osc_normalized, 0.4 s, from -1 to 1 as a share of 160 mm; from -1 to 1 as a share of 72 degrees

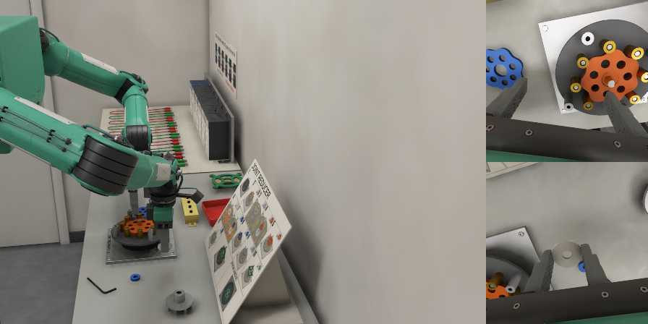R 489 -106 93, -1 0 -100, 3 -100 0, 38. L 402 120 110, 0 0 -100, -22 -98 0, 104. Base. Camera 609 -1414 843, 6 93 -37, 100 -6 1

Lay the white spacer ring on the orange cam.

[-0.315, 0.588, 0.087, 0.000, -0.002, 0.010, 0.49, 0.012, 0.662, -0.181, -0.005, 0.000, 0.078, -0.88, 0.000, 0.000, 0.000]
